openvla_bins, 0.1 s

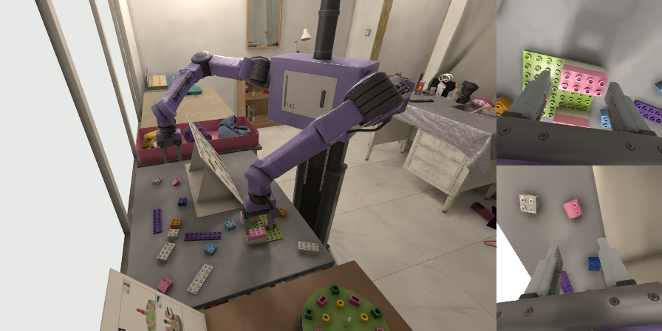R -318 -30 1024, 0 85 53, 97 -12 21, 47. L 34 204 806, -1 85 52, -96 14 -24, 72. Base. Camera 667, 0 -85 -53

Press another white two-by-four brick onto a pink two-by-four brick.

128 128 128 128 128 128 128 143 129 125 128 106 114 196 128 128 128
